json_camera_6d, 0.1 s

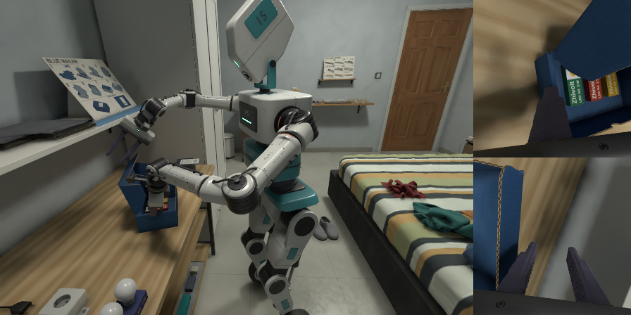R -484 -2 916, -66 74 12, -72 -57 -40, 47. L -329 217 895, -32 69 65, -22 -72 66, 0. Base. Camera 616, -3 -93 -37
{"right": {"position": [-0.484, -0.002, 0.916], "rotation": [0.228, 0.356, -0.906, -0.715, -0.570, -0.404], "gripper": 0.047}, "left": {"position": [-0.329, 0.217, 0.895], "rotation": [-0.922, -0.064, -0.381, -0.223, -0.718, 0.660], "gripper": 0.000}, "base": [0.000, 0.000, 0.000]}

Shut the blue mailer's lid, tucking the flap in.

{"right": {"position": [-0.484, -0.002, 0.916], "rotation": [0.228, 0.356, -0.906, -0.714, -0.571, -0.405], "gripper": 0.047}, "left": {"position": [-0.328, 0.228, 0.901], "rotation": [-0.921, -0.067, -0.384, -0.224, -0.715, 0.662], "gripper": 0.000}, "base": [0.000, 0.000, 0.000]}
